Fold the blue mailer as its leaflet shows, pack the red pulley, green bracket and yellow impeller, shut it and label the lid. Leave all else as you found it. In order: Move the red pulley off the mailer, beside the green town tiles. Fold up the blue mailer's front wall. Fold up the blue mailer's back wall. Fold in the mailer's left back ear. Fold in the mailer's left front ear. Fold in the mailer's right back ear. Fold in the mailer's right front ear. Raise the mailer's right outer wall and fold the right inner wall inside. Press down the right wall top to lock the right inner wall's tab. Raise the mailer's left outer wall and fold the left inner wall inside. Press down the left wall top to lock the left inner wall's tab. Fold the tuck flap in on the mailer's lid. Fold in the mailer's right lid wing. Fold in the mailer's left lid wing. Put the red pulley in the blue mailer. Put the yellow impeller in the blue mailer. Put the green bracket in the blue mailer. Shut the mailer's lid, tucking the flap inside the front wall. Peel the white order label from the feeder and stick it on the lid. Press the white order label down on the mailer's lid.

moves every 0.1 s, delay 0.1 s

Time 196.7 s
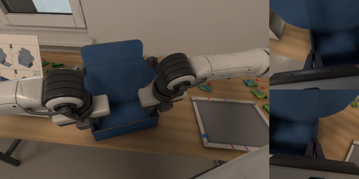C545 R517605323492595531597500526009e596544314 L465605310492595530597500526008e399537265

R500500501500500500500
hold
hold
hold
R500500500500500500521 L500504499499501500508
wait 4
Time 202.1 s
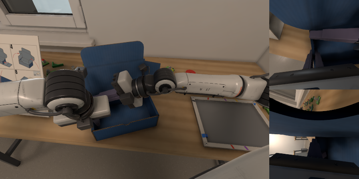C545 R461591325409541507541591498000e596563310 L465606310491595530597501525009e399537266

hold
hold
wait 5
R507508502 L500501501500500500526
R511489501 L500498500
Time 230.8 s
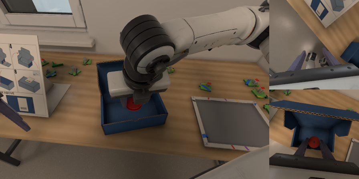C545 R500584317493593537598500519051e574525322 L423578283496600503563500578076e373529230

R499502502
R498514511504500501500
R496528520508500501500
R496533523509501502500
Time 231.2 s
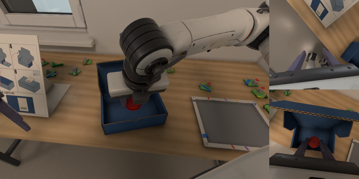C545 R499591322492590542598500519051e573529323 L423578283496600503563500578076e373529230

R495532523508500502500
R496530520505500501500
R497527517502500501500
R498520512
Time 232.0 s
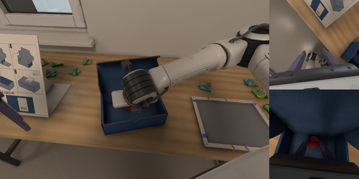C545 R497608333491587549598500518057e574538323 L423578283496600503563500578076e373529230

hold
hold
hold
hold
R503483488
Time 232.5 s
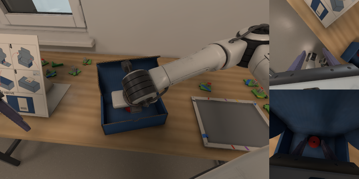C545 R497608332491587549598500518064e574538323 L423578283496600503563500578076e373529230

R505467476
R506462471495500499500
R506464470489500498500
R509463470487497497500
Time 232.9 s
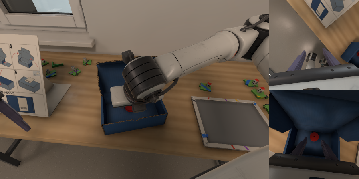C545 R499593321491590542598501519064e574530323 L423578283496600503563500578076e373529230

R513463471487495496500
R524467477487493496500
R534472484487491496500
R541477491487491496500
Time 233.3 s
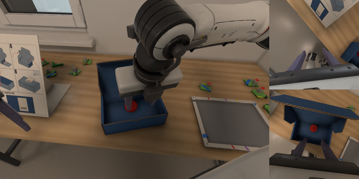C545 R511577311493597522595500530064e584524319 L423578283496600503563500578076e373529230

R541482494488491496500e541500482
R526490497e526499487
R509497499497498499500
R501500500
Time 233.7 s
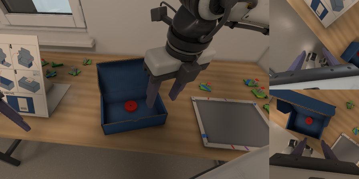C545 R520573309494599513593501537064e596524314 L423578283496600503563500578076e373529230

hold
R501497501501501500500
R501482504505500501500
R502466507509500503500
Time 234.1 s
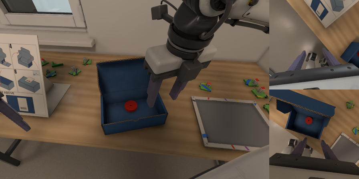C545 R520570310494599516593500537064e596523313 L423578283496600503563500578076e373529230

R504458510511500504500
R505457511511500504500e509479489
R505458512510500504500e511476486
R505458512510500504500e512477484
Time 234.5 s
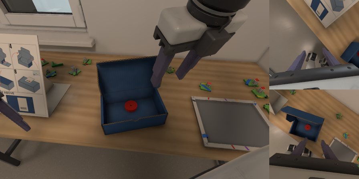C545 R522551315488594531593500537064e599514309 L423578283496600503563500578076e373529230

R506457513511500504500e511480484
R505460512510500504500e507486488
R503476507506500503500
R501492502
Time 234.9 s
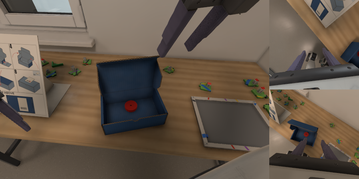C545 R524536319482588543593501537064e603508304 L423578283496600503563500578076e373529230

hold
hold
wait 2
B500500502
B501500508
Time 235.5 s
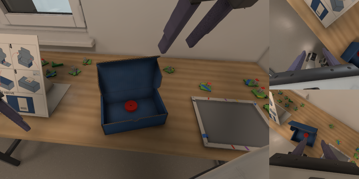C545 R524536319482588543593501537064e602508304 L423578283496600503563500578076e373529230

B502500516
B503500525
B503500534
B504500542
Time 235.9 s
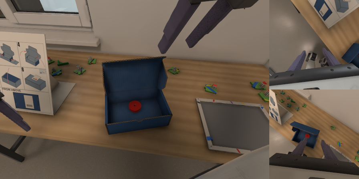C545 R524536319482588543593501537064e601508305 L423578283496600503563500578076e373529228

R499500500 L499500499 B505500549
R499500501 B506501556
B506501562
B507500568
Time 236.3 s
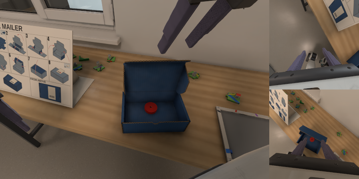C545 R524536319482588543593501537064e602508304 L423578282496600503563500578076e373529230

B507500572
B508501576
R499500500 B508501579
B508500581
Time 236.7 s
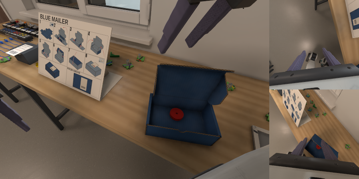C545 R524536319482588543593501537064e599508307 L423578282496600503563500578076e373529226

B508500581
B508501581
B508501581
B508501579
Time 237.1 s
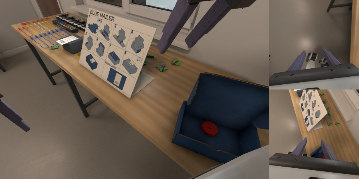C545 R524536319482588543593501537064e599508307 L423578282496600503563500578076e373529226

B508500576
B508500572
B507500568
B506501562
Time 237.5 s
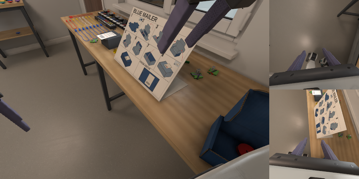C545 R524536319482588543593501537064e600508307 L423578282496600503563500578076e373529227

B505501556
B505500550
B505500543
R501500500 B504500534
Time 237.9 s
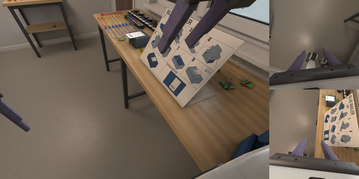C545 R524536319482588543593500537064e601508306 L423578282496600503563500578076e373529228

B503500526
R501500499 L501500500 B501500518
L501500501 B501500509
R501500500 B503500502
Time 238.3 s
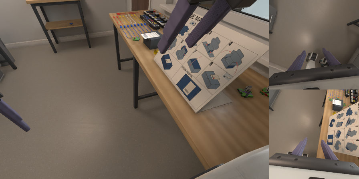C545 R524536319482588543593500537064e602508304 L423578283496600503563500578076e373529230

B511500499
B523500499
B535500500
B545500500
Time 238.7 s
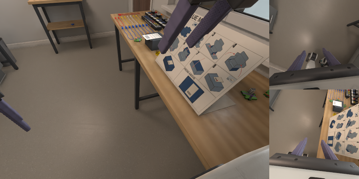C545 R524536319482588544593501537064e603508304 L423578283496600503563500578076e373529230

B552500500
B558500500
B563500500
B566500500
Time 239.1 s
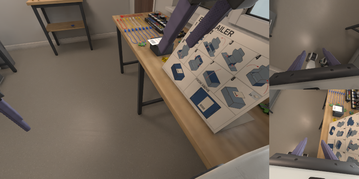C545 R524536319482588543593501537064e601508307 L423578283496600503563500578076e372529234

R500500500 B566500500
B564500499
B560500499
B554500500
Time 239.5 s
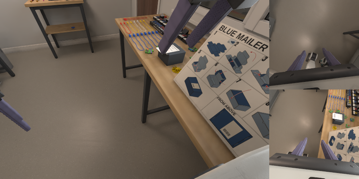C545 R524536319482588543593501537064e602508307 L423578283496600503563500578076e372529233

B547500500
B538500500
B527500500
B515500500
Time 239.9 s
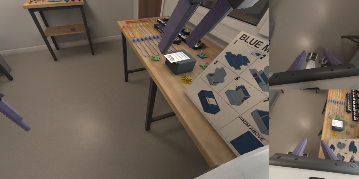C545 R524536319482589543593501537064e603508303 L423578283496600503563500578076e374529230

B505500499
B502500493
B503500483
B505500472
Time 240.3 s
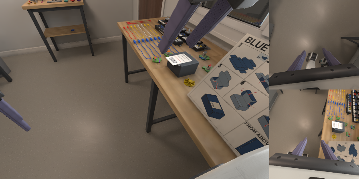C545 R524536319482588543593500537064e603508303 L423578283496600503563500578076e373529232

L501500501 B508500462
R501500500500501500500 B510499453
B512499445
B513499438
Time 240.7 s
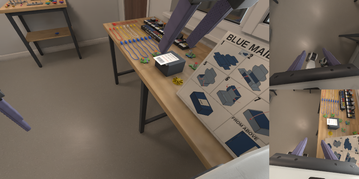C545 R524536319483588544593500536064e604508302 L423578283496600503563500578076e374529234

R501500500 B514500431
L500500501 B515499426
B515499423
B516499421
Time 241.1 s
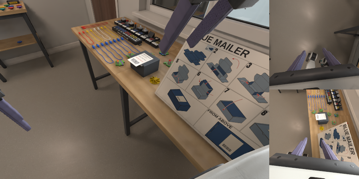C545 R525536319483588544593500536064e605508302 L423578283496600503563500578076e374529235

B516499421
B516499422
B515499424
B514499427
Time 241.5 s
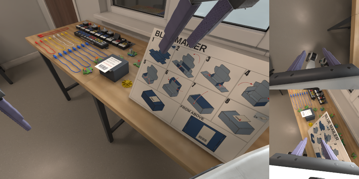C545 R525536319483588543593501536064e605508301 L423578283496600503563500578076e374529235

B513499433
B512499439
B511499447
L500500499 B509499455
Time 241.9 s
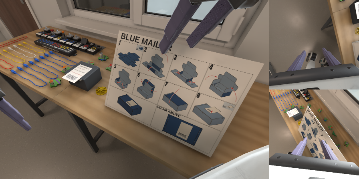C545 R525536319483588543593501536064e604508302 L423578283496600503563500578076e374529234

B507500464
R499500499 B505500474
B503500485
R499500500 L499500499
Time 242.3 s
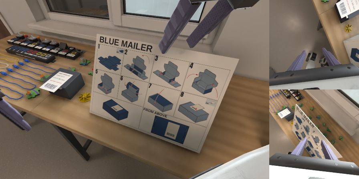C545 R524536319483588543593501536064e603508303 L423578283496600503563500578076e374529231

hold
hold
hold
R507493519498502501520 L508500522500498499500
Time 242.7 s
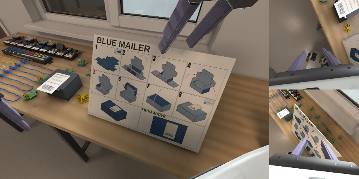C545 R524536319483588543593501536064e602508304 L423578283496600503563500578076e373529230

R513486538496503502500 L515501543499496499500
R516489549495503503500 L518502553498495499500
R515496549495504502500 L516502552499495498500
R514504547496504501500 L515502551500495498500
